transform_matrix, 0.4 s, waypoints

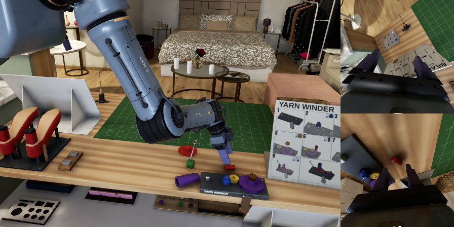R 451 -501 68, 17 -35 -92, 98 11 14, 47. L 532 335 411, 51 24 -83, -34 -83 -45, 94. Base. Camera -446 -650 661, 83 36 -43, 41 -91 2
right matrix: -0.051 0.984 0.173 0.451 0.930 0.110 -0.351 -0.501 -0.364 0.143 -0.920 0.068; gripper: 0.047
left matrix: 0.789 -0.339 0.513 0.532 -0.509 -0.828 0.236 0.335 0.345 -0.447 -0.825 0.411; gripper: 0.094
base: 0.000 0.000 0.000

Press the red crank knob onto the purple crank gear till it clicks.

right matrix: -0.382 0.869 0.315 0.450 0.738 0.492 -0.461 -0.500 -0.556 0.056 -0.830 0.059
left matrix: 0.789 -0.339 0.513 0.532 -0.509 -0.827 0.236 0.335 0.344 -0.448 -0.825 0.411
